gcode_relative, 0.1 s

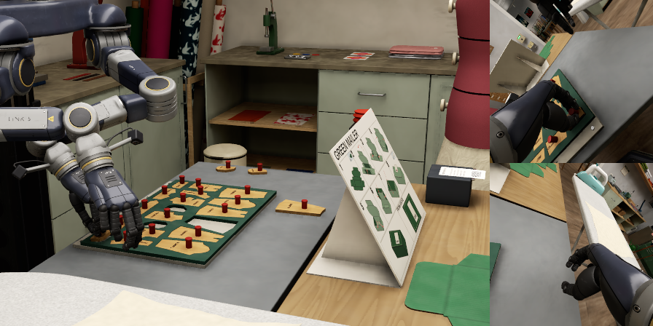R 461 -379 112, 0 0 -100, 87 -50 0, 30, tips 15 24 124, 24 69 125, 6 69 125, -10 40 66, -22 39 60. L 284 -212 44, 15 11 -98, -97 23 -12, 7, tips 15 -34 124, 24 -55 126, 6 -58 125, -10 -41 62, -21 -39 57. Base. Camera 1099 -1389 612, -35 89 -29, 93 36 -1

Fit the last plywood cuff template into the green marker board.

T1 G91 G1 X0.0 Y0.0 Z0.0 A0.0 B0.0 C0.0 S30.4
T2 G91 G1 X-0.4 Y-0.8 Z-0.7 A-0.5 B0.3 C0.0 S0.0
